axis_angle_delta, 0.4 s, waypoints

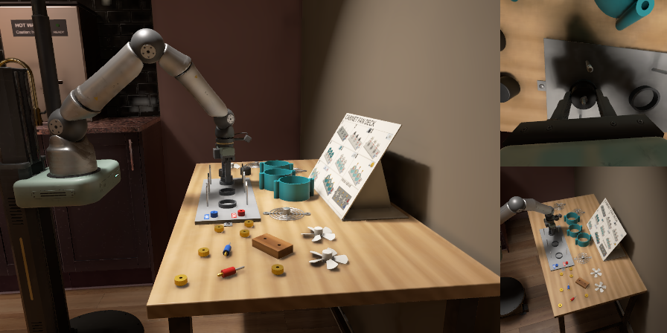R 555 97 37, 0 0 -100, 20 -98 0, 45. Camera 559 -1179 374, 7 97 -23, 100 -7 -2

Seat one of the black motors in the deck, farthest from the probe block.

rotation: 0.95 -0.15 -0.28 0.1; gripper: 5.8
